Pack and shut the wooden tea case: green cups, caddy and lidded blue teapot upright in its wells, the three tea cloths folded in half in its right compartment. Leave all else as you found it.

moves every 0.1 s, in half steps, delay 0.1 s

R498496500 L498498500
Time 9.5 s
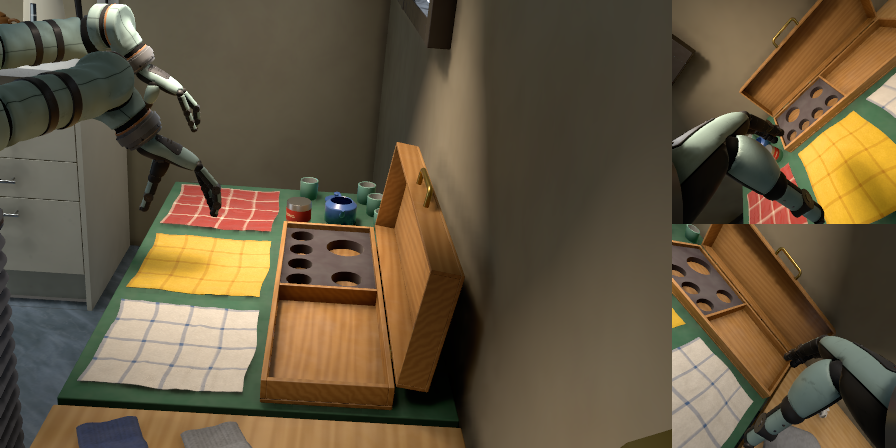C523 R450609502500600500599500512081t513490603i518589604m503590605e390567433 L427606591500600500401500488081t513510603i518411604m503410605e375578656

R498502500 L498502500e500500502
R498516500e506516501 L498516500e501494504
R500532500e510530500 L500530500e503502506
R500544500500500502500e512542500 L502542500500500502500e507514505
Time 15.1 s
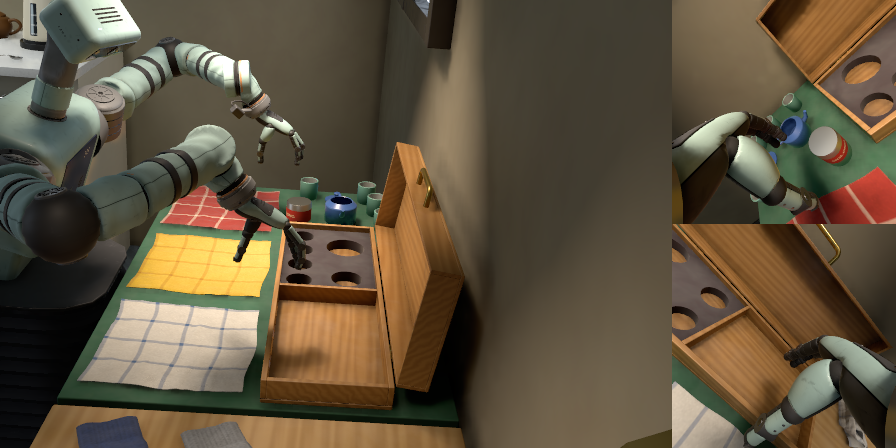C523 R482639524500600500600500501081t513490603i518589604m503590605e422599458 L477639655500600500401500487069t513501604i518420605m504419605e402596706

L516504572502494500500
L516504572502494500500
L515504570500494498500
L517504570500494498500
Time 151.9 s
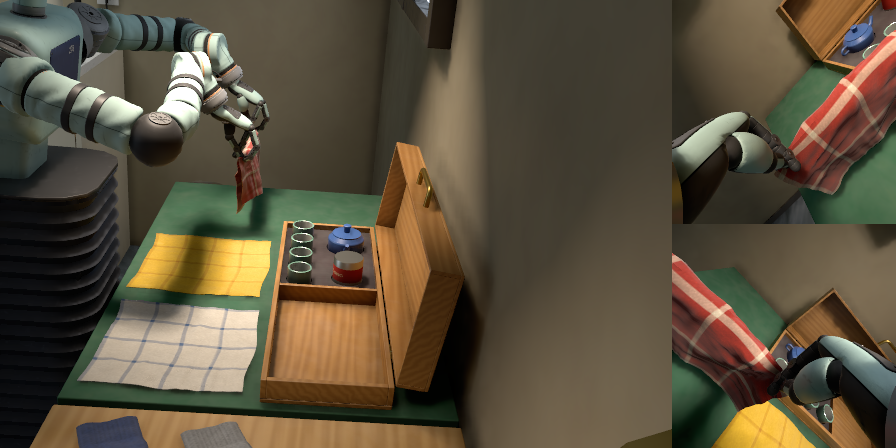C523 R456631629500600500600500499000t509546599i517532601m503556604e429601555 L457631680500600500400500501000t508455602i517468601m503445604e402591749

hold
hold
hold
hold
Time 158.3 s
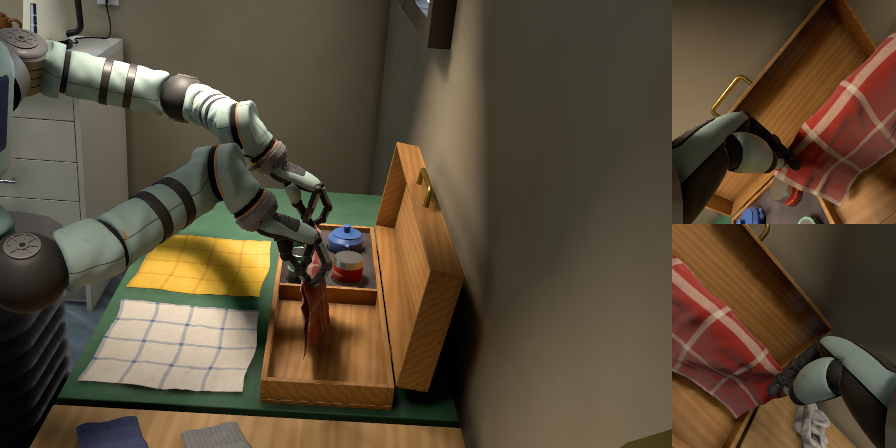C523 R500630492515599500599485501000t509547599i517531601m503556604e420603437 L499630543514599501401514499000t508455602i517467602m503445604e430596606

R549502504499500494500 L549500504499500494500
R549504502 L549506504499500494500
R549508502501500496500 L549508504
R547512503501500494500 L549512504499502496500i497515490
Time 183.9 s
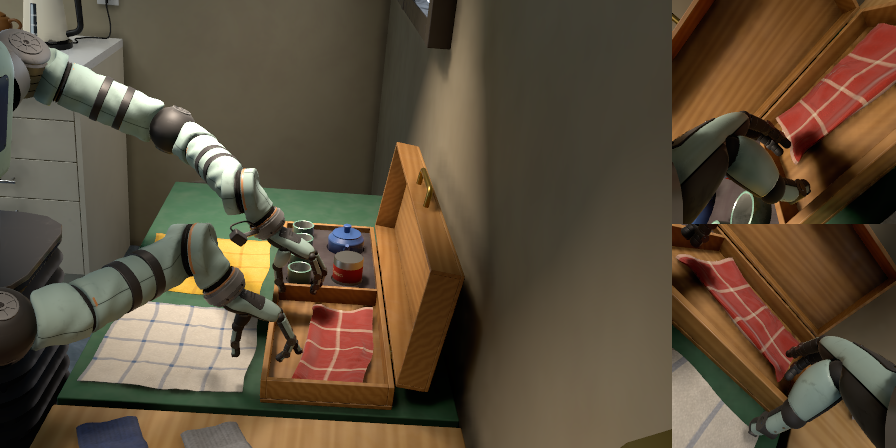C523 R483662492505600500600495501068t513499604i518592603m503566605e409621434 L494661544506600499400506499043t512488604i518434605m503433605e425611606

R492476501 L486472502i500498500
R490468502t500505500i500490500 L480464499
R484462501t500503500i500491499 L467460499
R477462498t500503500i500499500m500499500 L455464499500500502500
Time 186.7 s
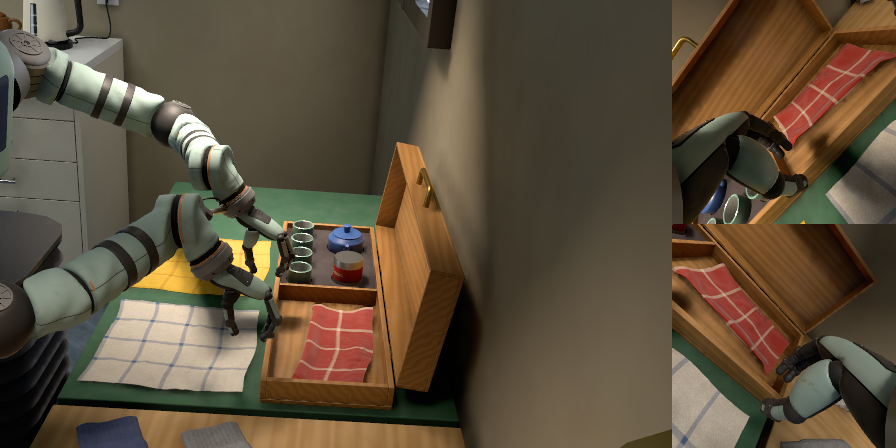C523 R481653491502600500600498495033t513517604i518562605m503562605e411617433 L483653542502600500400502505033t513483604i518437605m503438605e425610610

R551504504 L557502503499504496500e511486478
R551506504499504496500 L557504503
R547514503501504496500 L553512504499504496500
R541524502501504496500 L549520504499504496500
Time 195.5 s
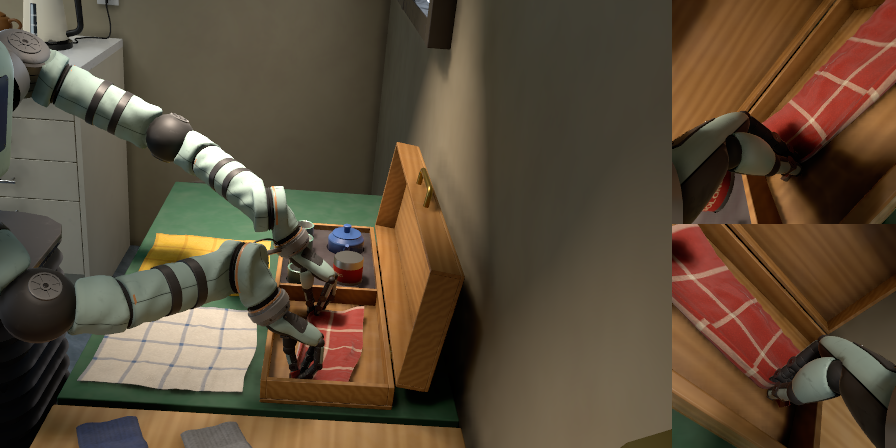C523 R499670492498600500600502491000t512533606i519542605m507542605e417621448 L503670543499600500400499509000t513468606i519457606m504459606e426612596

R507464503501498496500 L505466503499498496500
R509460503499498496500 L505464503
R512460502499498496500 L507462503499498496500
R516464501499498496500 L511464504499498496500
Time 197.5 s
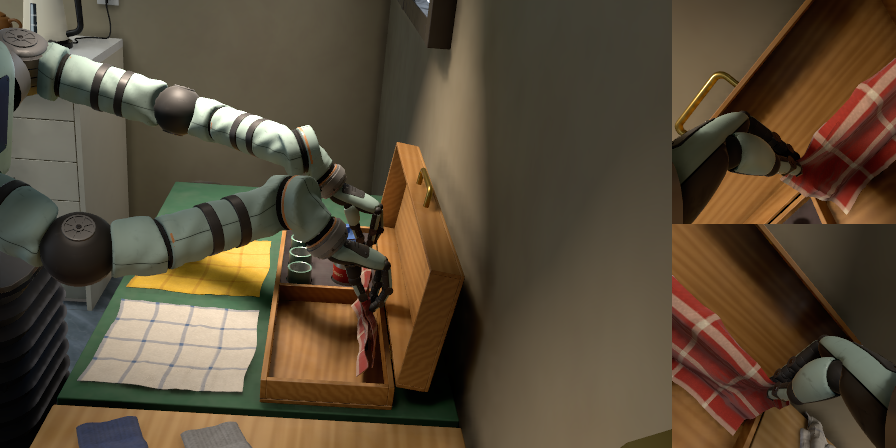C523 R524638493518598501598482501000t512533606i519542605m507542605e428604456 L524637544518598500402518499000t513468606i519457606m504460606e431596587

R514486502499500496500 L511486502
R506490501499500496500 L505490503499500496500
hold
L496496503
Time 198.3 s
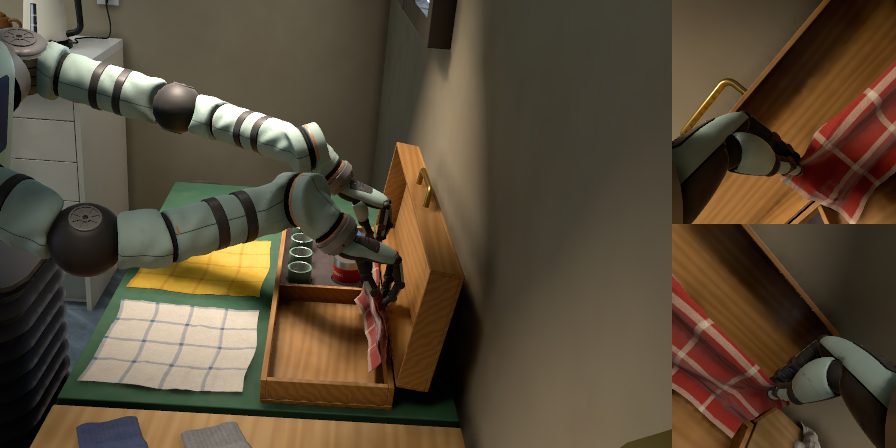C523 R527636493521598500598479501000t512533606i519542605m507542605e429603457 L527636544521598500402521499000t513468606i519457606m504460606e432595585

hold
L492496503
hold
hold
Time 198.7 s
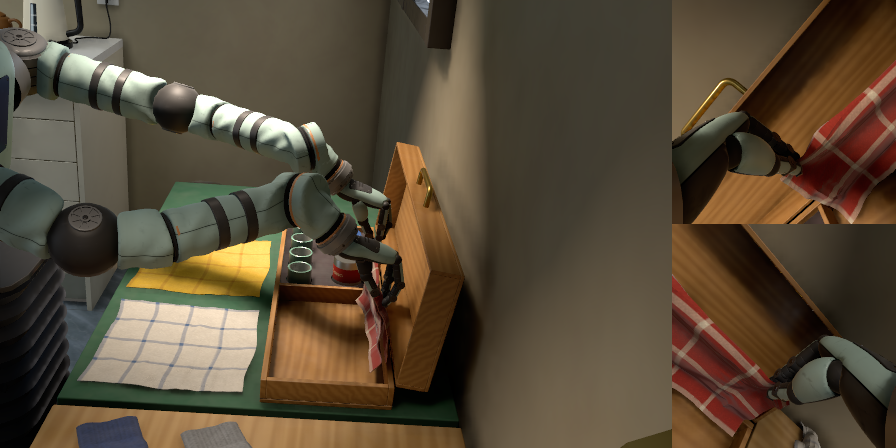C523 R527636493521598500598479501000t512533606i519542605m507542605e429603457 L526636544521598500402521499000t513468606i519457606m504460606e432595586

hold
hold
hold
hold
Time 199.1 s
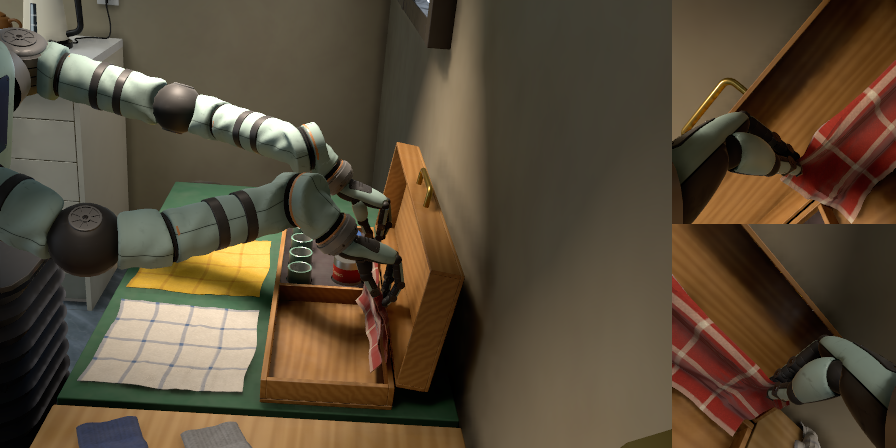C523 R527636493521598500598479501000t512533606i519542605m507542605e429603457 L526636544521598500402521499000t513468606i519457606m504460606e432595586

hold
hold
hold
hold
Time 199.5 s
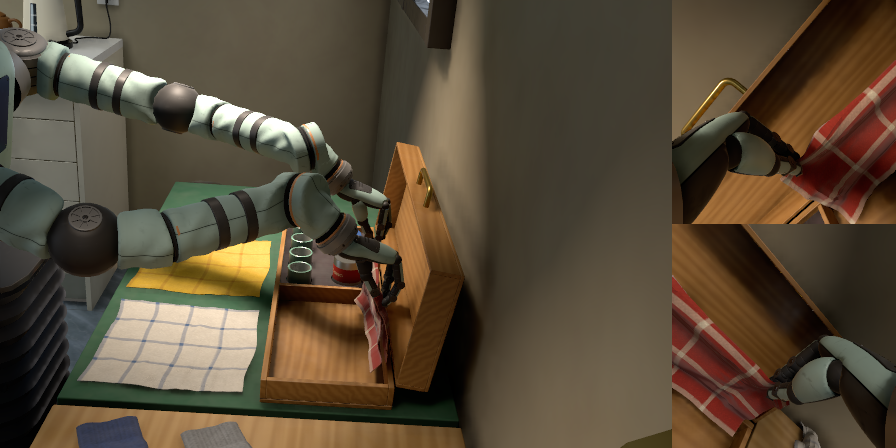C523 R527636493521598500598479501000t512533606i519542605m507542605e429603457 L526636544521598500402521499000t513468606i519457606m504460606e432595586

hold
hold
R492492501 L490492502
R484488501500500502500 L482488501500500502500
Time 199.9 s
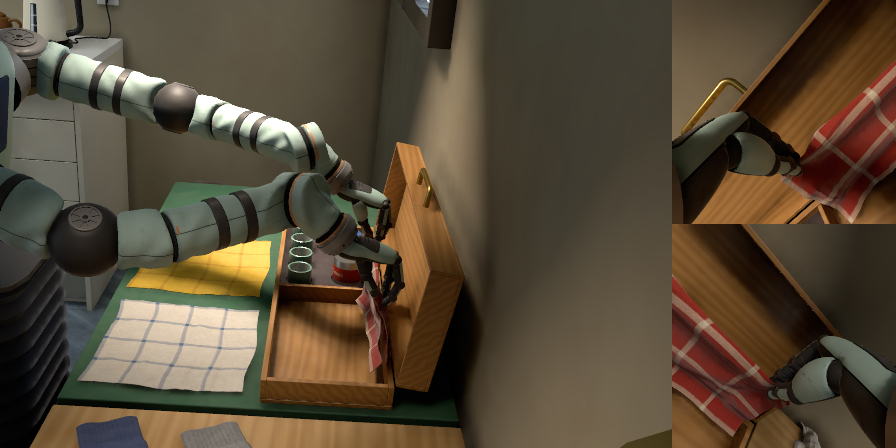C523 R527636493521598500598479501000t512533606i519542605m507542605e429603457 L526635544521598500402521499000t513468606i519457606m504460606e432595587

R472482500 L470482501e502496524
R462476500501500504500 L460478502501500504500e501496534
R451474500e490498465 L450476502
R443474501499500504500 L443476501501500504500
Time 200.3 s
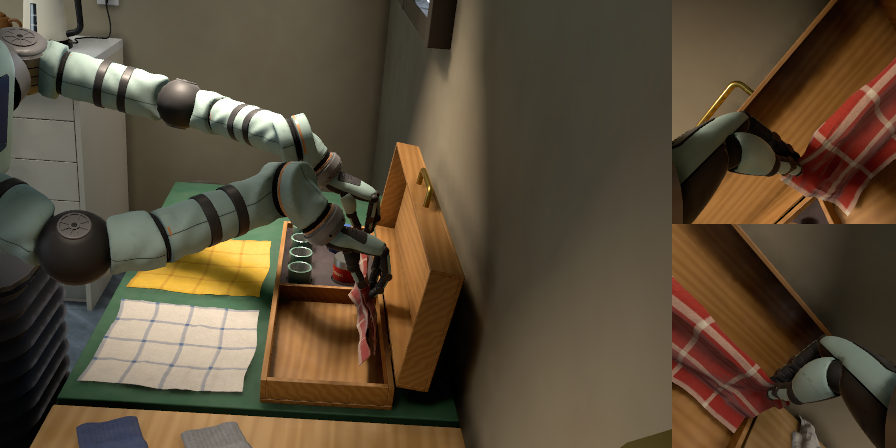C523 R519632493519598501598481501000t512533606i519542605m507542605e427603450 L518632544519598500402519499000t513468606i519457606m504460606e432595595

R439482500499500506500 L439480502501500506500
R439488500501500508500 L437488500499500508500
R437492500499498508500 L437494500500500510500
R437494500499498508500 L438496502501500508500
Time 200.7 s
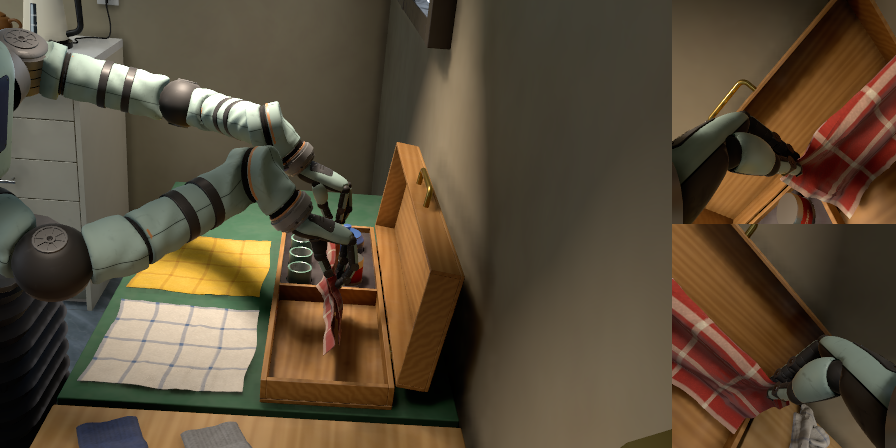C523 R506629493514599500599486502000t512533606i519542605m507542605e423605442 L505629544514599500401514499000t513468606i519457606m504460606e430597604

R438498502501500508500 L438496502501498508500
R438498502501500508500 L438496502499500508500e495502521
R439496500499500508500 L439498502499500508500e495500521
R439496500499500508500 L437498500501500508500
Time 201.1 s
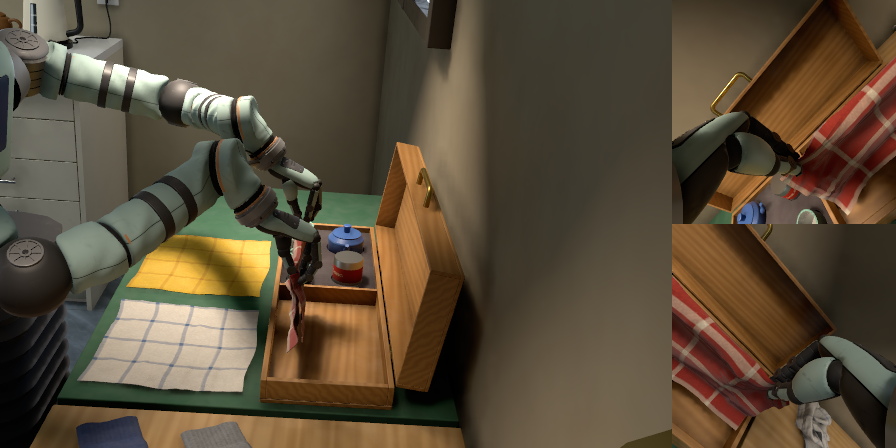C523 R492629493509600500600491502000t512533606i519542605m507542605e419606436 L491629544509600500400509499000t513468606i519457606m504459606e429598609

R437498500499500508500 L437498500501500508500
R439502500499500508500 L439500500499500508500
R445514501499500508500 L445514501499500508500
R454526501499500508500 L454528501501500508500
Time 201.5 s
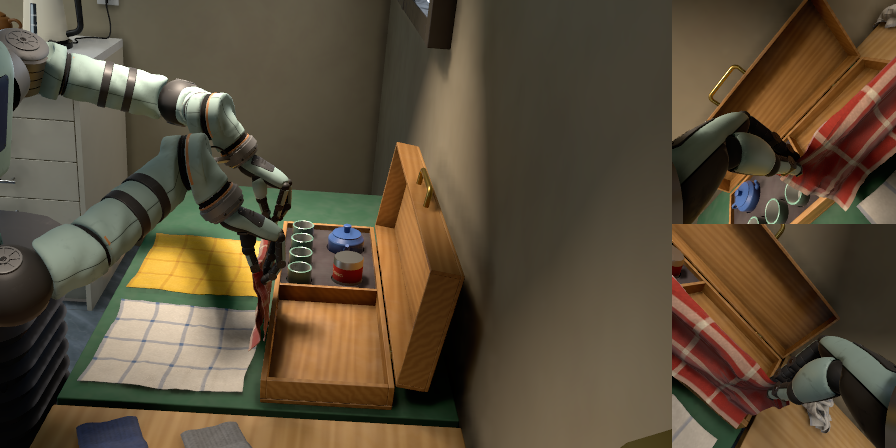C523 R479631492504600500600496502000t512533606i519542606m507542605e415606431 L478631543504600500400504499000t513468606i519457606m504459606e427600613

R466536501501500508500 L468536501501500508500
R480538501501500506500 L480538501
R488528500 L488528500499500504500
R492516501500500502500 L492514501
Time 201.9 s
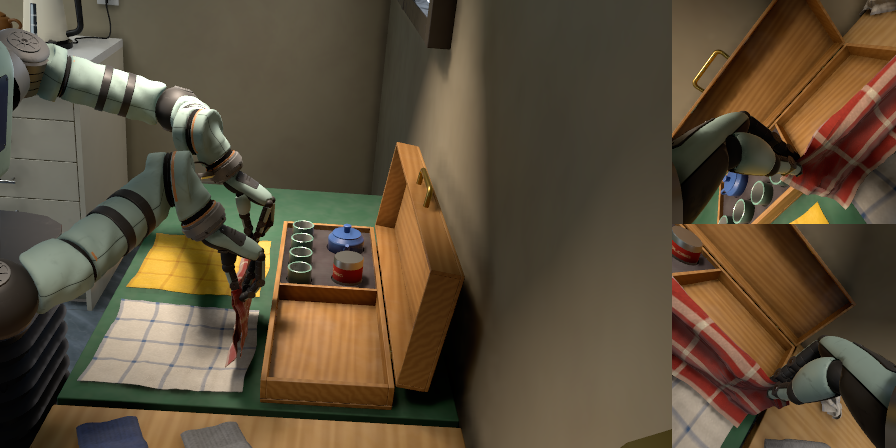C523 R474639492500600500600500502000t512533606i519542606m507542605e412610429 L473639543500600500400500499000t513468606i519457606m504459606e426604614

L494506503
hold
R498496500
hold
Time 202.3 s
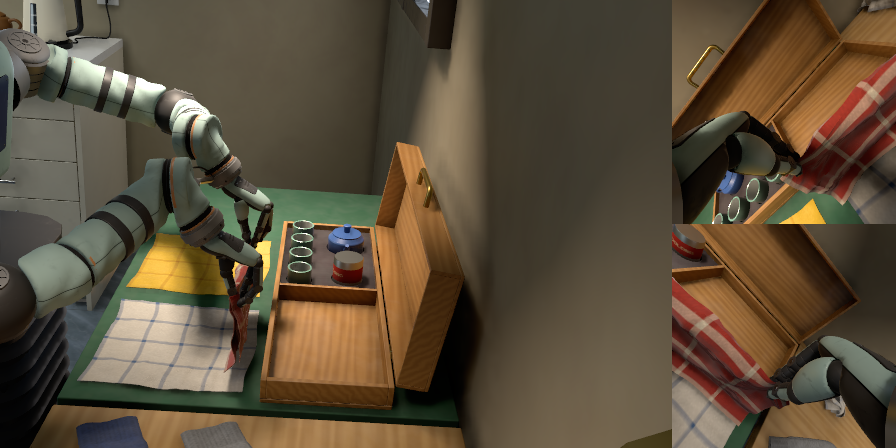C523 R474640492500600500600500502000t512533606i519542606m507542605e412611429 L473640544500600500400500499000t513468606i519457606m504459606e426605614

L498496500
hold
hold
hold
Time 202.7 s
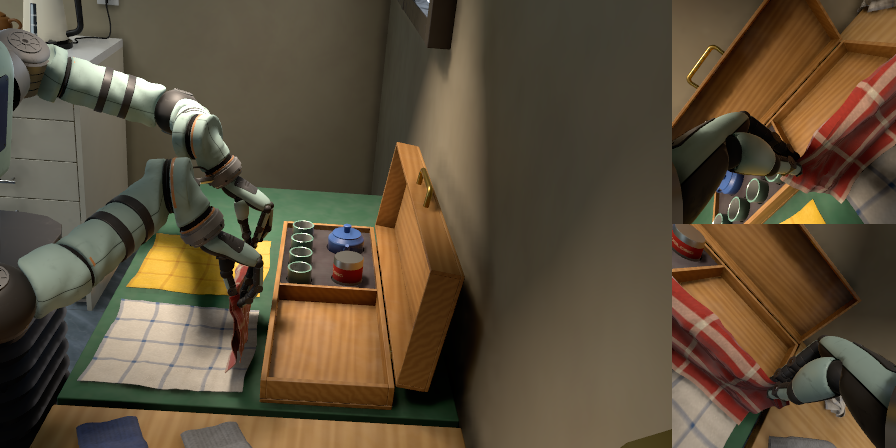C523 R474640492500600500600500501000t512533606i519542606m507542605e412611429 L473640543500600500400500499000t513468606i519457606m504459606e426605614

L500496500
hold
hold
L498498502
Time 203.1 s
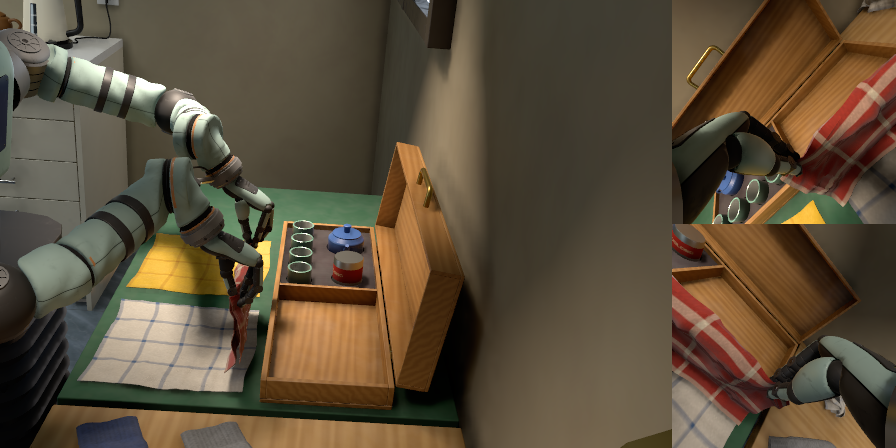C523 R474640492500600500600500501000t512533606i519542606m507542605e412611429 L473640543500600500400500499000t513468606i519457606m504459606e426605614

hold
hold
hold
hold
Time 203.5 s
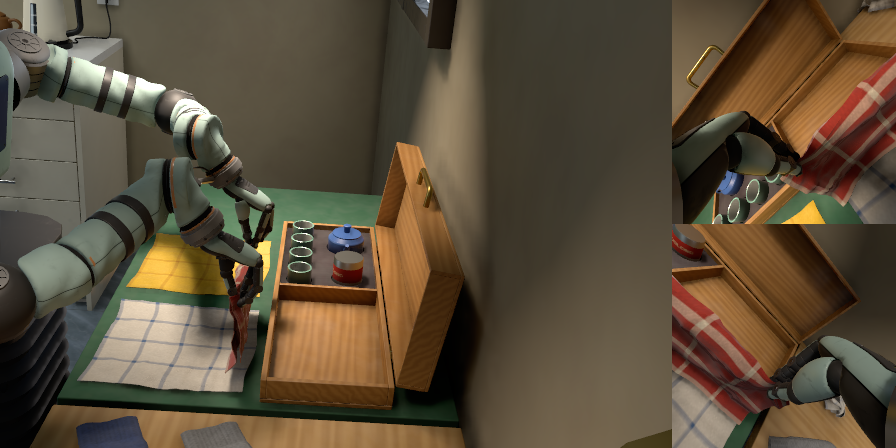C523 R474640492500600500600500501000t512533606i519542606m507542605e412611429 L473640543500600500400500499000t513468606i519457606m504459606e426605614

hold
hold
hold
hold
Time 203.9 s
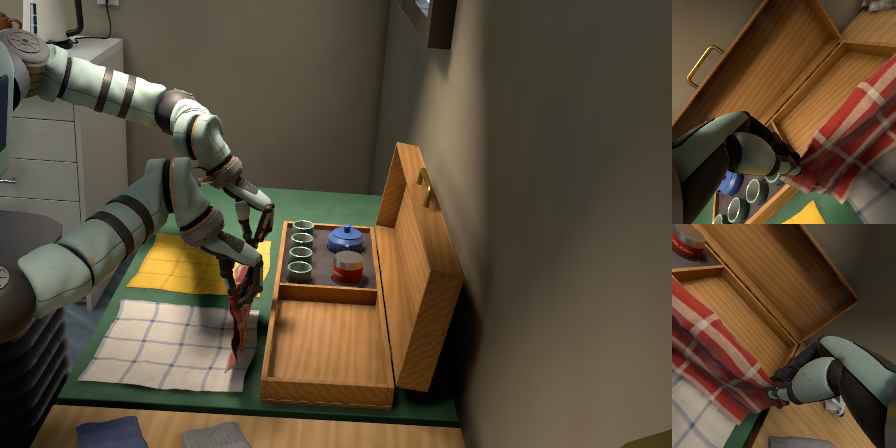C523 R474640492500600500600500501000t512533606i519542606m507542605e412611429 L473640543500600500400500499000t513468606i519457606m504459606e426605614

R500498502 L500498502
R504500501 L504500501
R512504500500500498500 L510502500500500498500
R516506501 L516506501
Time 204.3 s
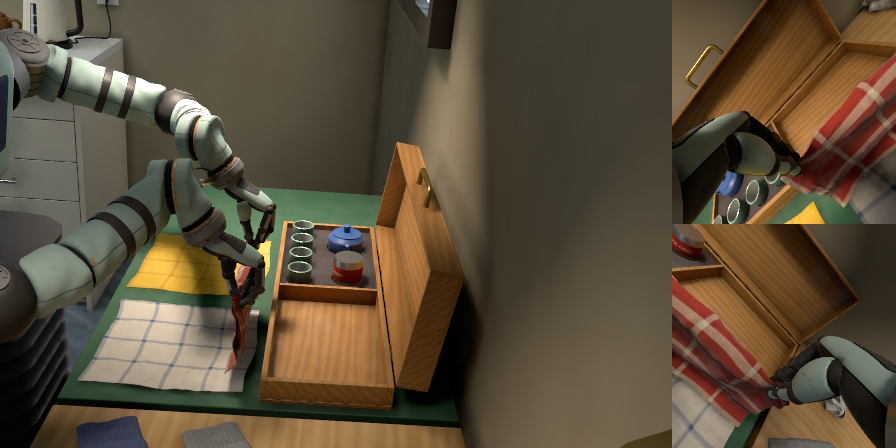C523 R476641492500600500600500501000t512533606i519542606m507542605e412611430 L475641543500600500400500499000t513468606i519457606m504459606e426605613

R520508501500500498500 L521508503501500496500
R524508500499500496500 L525510502
R525510502499500496500 L524510500499500496500
R525510502499500496500 L525510502
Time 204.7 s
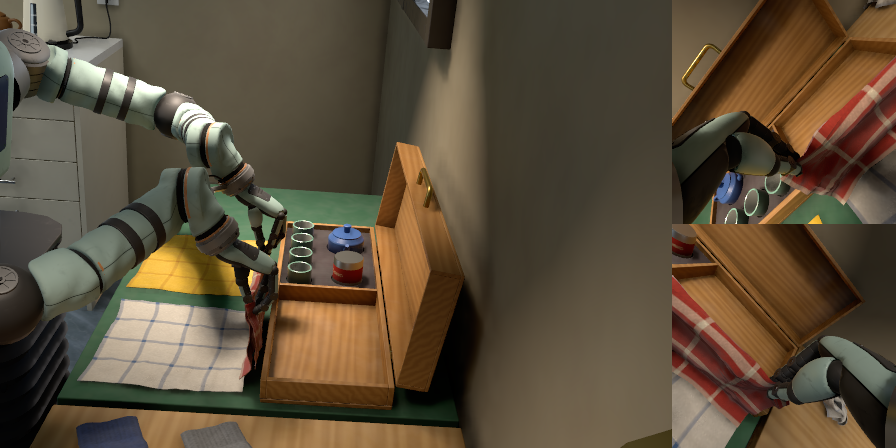C523 R481644492502600500600498501000t512533606i519542606m507542605e413613432 L481644543502600500400502499000t513468606i519457606m504459606e426607612

R524510500499500496500 L525510502499500496500
R524510500499500496500 L525510502499500496500
R525510502499500496500 L525510502499500496500
R525510502499500496500 L525510502499500496500
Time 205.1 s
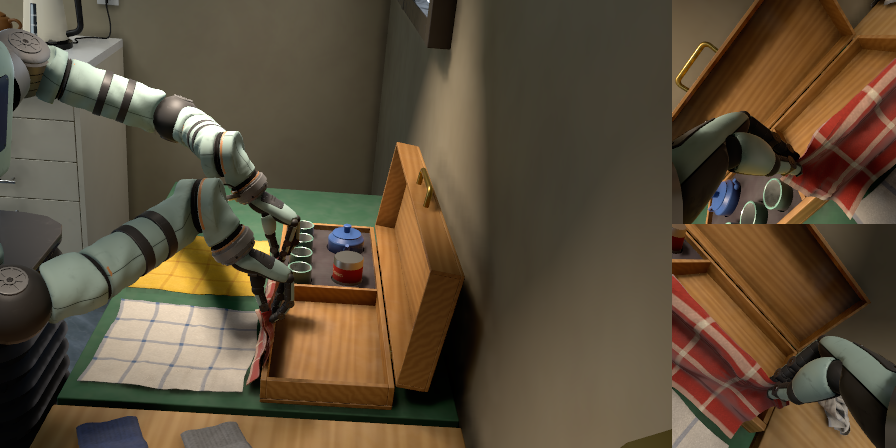C523 R488647493504600500600496501000t512533606i519542606m507542605e415614435 L487647544505600500400505499000t513468606i519457606m504459606e426607610

R524512500499500496500 L525510502499500496500
R524512500499500496500 L524510500501500494500
R524510500501500494500 L522512500
R524510500 L522512500499500496500
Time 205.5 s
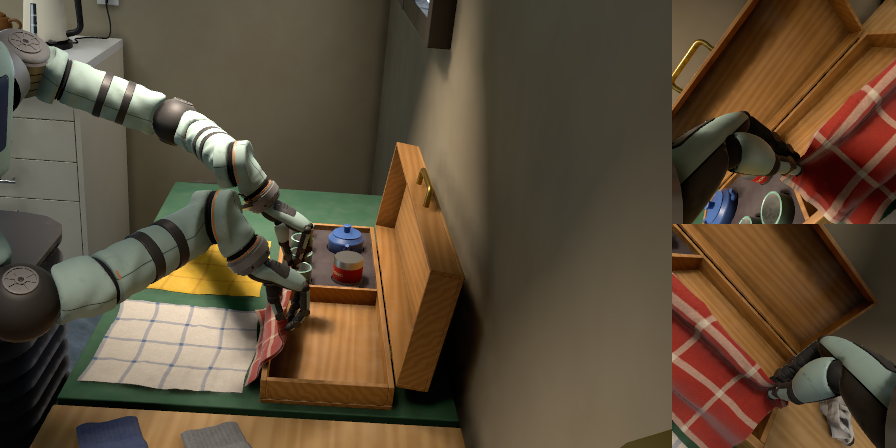C523 R494650493507600500600493501000t512533606i519542606m507542605e416615438 L493650544507600501400507499000t513468606i519457606m504459606e426608607

R522510500499500496500 L525510502499500494500
R523510502499500496500 L525510502
R525512502499500494500 L522512500499500496500
R524512500 L522512500499500494500
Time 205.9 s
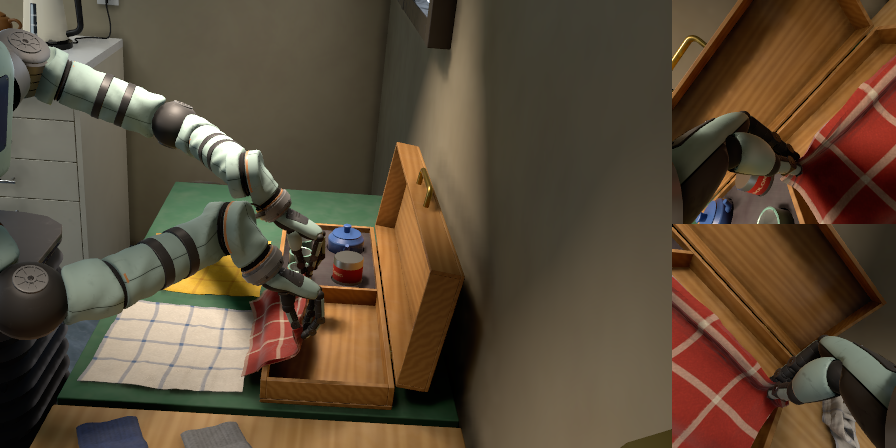C523 R500653493510599499599490501000t512533606i519542606m507542605e417616441 L499653544510599500401510498000t513468606i519457606m504459606e427609604

R522512500501500496500 L523512502
R522512500501500494500 L523512502499500496500
R522512500 L522512500501500494500
R522512500499500496500 L522512500
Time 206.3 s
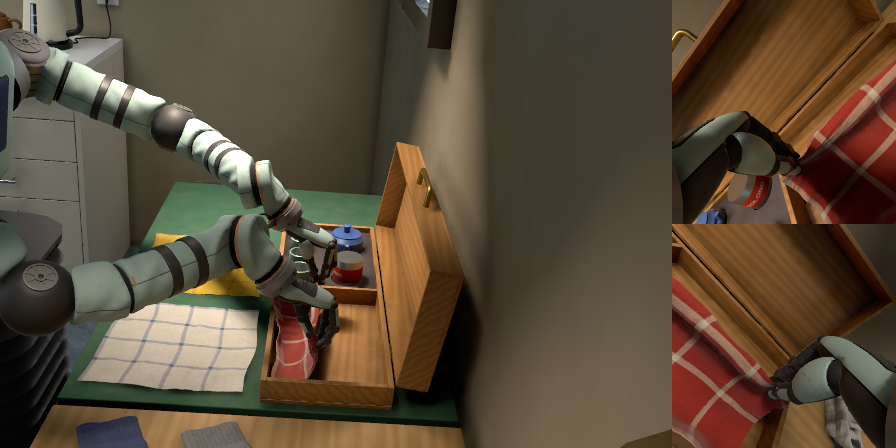C523 R506657493513599500599487501000t512533606i519542606m507542605e419617445 L505657544514599501401514498000t513468606i519457606m504459606e427609601

R522514500499500494500 L523514502499500496500
R522514500 L523514502499500496500
R520514501499500496500 L520514501499500496500
R520514499 L521514503499500496500
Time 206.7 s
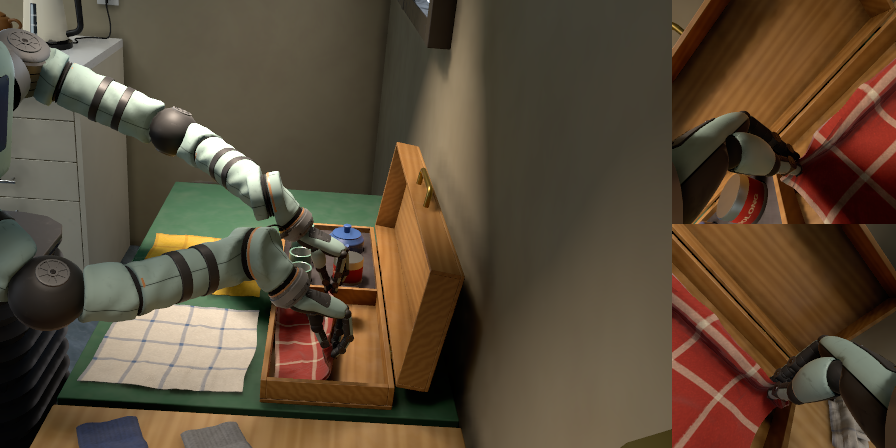C523 R511661493516599500599484501000t512533606i519542606m507542605e420617449 L511661544516599500401516498000t513468606i519457606m504459606e427610596

R520514501 L520514501
R520514501501500496500 L521514503501500496500
R520516501 L520516501
R520516499 L520516501500500498500
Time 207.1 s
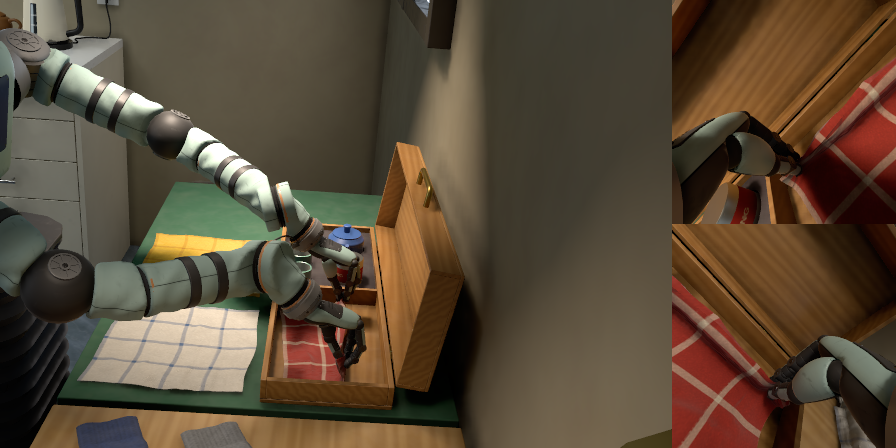C523 R517665493517598500598483501000t512533606i519542605m507542605e422617454 L516665544518598501402518499000t513468606i519457606m504459606e427610588

R518514501500500498500 L518514501
R516510501 L512510502500500498500
R508506501500500498500 L507506503499500496500
R502500502 L503500504
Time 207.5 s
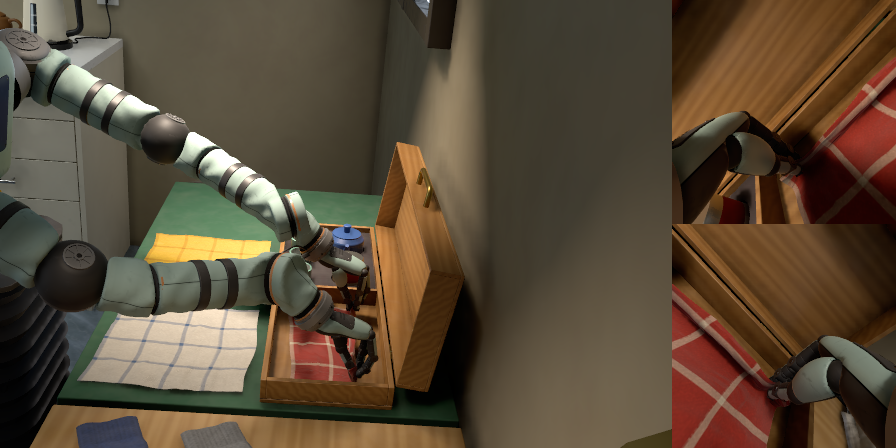C523 R521669493518598500598482501000t512533606i519542605m507542605e424616459 L520669544519598500402519499000t513468606i519457606m504460606e427609580

R500498502500500498500
hold
hold
hold
